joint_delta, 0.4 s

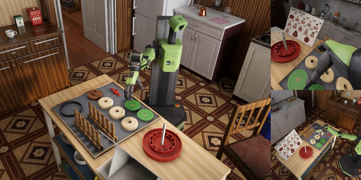R joints 99 14 32 -89 25, 747 -311 209, 18 25 -95, 83 -55 1, 96, tips 15 -20 119, 21 114 120, 4 114 121, -13 115 117. Torso joints 424. Base. Camera 1907 -374 1093, -80 4 -59, 2 100 3

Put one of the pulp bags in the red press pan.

R410550527577573500t500499500i500500500m500500500r500500500 B500500500
